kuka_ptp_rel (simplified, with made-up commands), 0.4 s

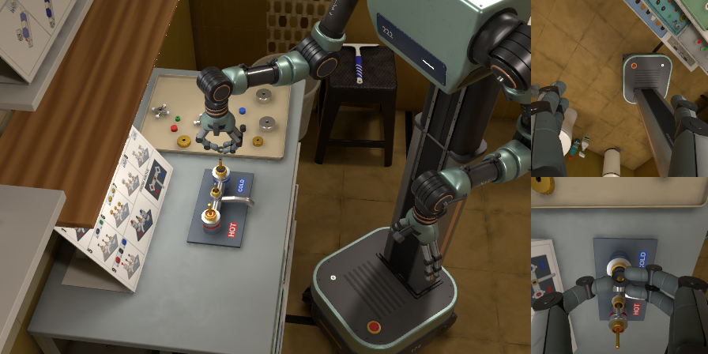R joints 11 8 93 8 -104 -144, 474 -284 981, 0 0 -100, -81 58 0, 12, tips 0 -15 130, 12 13 130, -12 14 131. L joints -32 6 130 6 -98 90, 243 249 967, -1 -2 -100, -7 -100 2, 126, tips 0 75 145, 12 -74 147, -12 -74 147. Torso joints 924. Base. Camera 996 778 2244, -34 -55 -76, -84 54 -1

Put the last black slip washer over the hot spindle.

R: PTP_REL {A1 10.67, A2 -11.01, A3 -12.67, A4 -10.97, A5 2.16, A6 -2.76}
R: GRIP(0.0)
L: PTP_REL {A1 -0.07, A2 0.02, A3 0.05, A4 0.02, A5 0.04, A6 0.02}
